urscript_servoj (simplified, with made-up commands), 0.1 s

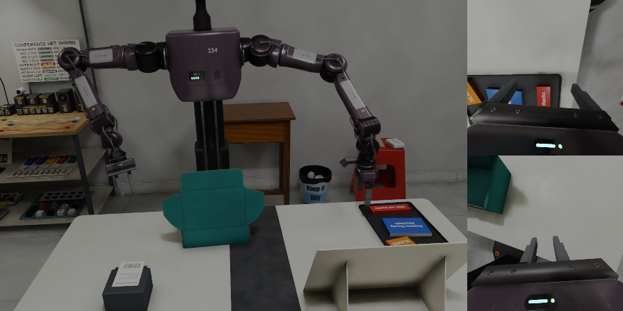R joints 62 96 -121 122 -12 -15 75, 284 -339 146, 34 20 -92, 35 -93 -8, 32. L joints 40 74 -82 63 -48 6 -17, 338 591 84, 1 1 -100, -99 12 -1, 110. Torso joints 877. Base. Camera 1684 17 846, -92 4 -38, 7 100 -4
right: servoj([1.0782, 1.6724, -2.1099, 2.1301, -0.2074, -0.2693, 1.3106])
right: rq_move(181)
left: servoj([0.7015, 1.2980, -1.4317, 1.1024, -0.8350, 0.1022, -0.2955])
left: rq_move(0)
set_torso([0.877])
set_base([0.000, 0.000, 0.0000])

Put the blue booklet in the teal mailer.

right: servoj([1.0822, 1.6628, -2.1057, 2.1312, -0.2174, -0.2792, 1.3211])
left: servoj([0.7067, 1.2804, -1.4338, 1.0713, -0.8412, 0.1122, -0.3075])
set_base([0.024, 0.022, -0.0002])
